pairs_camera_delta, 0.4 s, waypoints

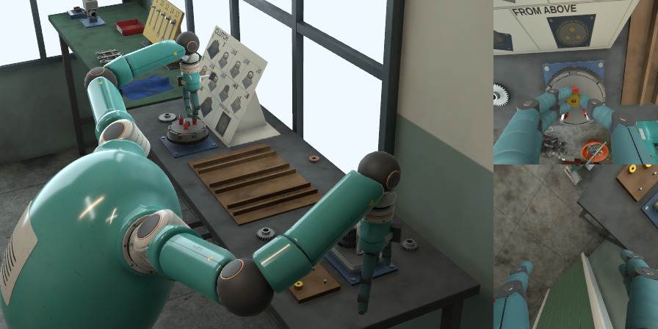R 234 216 1334, 4 87 50, 37 -47 80, 126, tips 0 -75 146, 12 74 147, -12 74 147. L -171 -165 2295, 4 87 49, 31 45 -84, 9, tips 0 13 145, 12 -13 146, -12 -12 146. Base. Camera 1070, -4 -87 -49

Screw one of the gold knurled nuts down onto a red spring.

R: position x=-1 y=+0 z=+1 | L: position x=-2 y=-1 z=+0 rotation rx=+1.8 ry=+42.6 rz=+23.6 grip=-9 thumb thumb_x=+0 thumb_y=-12 thumb_z=-5 index index_x=+0 index_y=+8 index_z=-3 middle middle_x=+0 middle_y=+8 middle_z=-3 | base forward=+0 left=+0 turn_left=+0.0
